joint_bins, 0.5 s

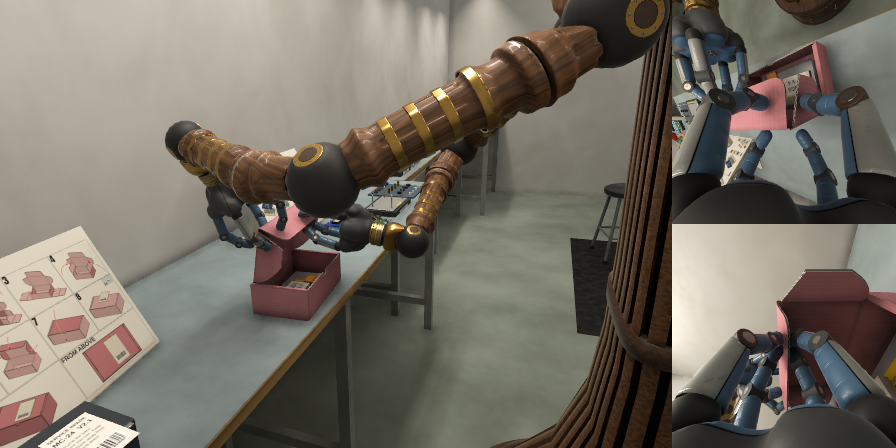R joints 40 54 -128 103 -59 -87 -24, 704 -45 997, 98 6 17, 8 71 -70, 5, tips 0 -13 179, 12 0 179, 1 12 179, -12 -1 178. L joints 31 62 -69 68 89 -96 -30, 744 101 999, -29 -47 -83, -49 82 -30, 65, tips 0 44 178, 42 0 177, 0 -41 178, -40 0 178. Torso joints 433. Base. Camera 179 1040 1362, 36 -88 -31, -93 -36 -4

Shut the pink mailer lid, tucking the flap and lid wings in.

128 128 128 128 128 128 128 0 128 128 128 128 128 128 128 128 128 128 128 128 144 122 121 166 103 144 158 71 128 126 128 127 128 128 128 129 128 129 128 128 128 128 128 128
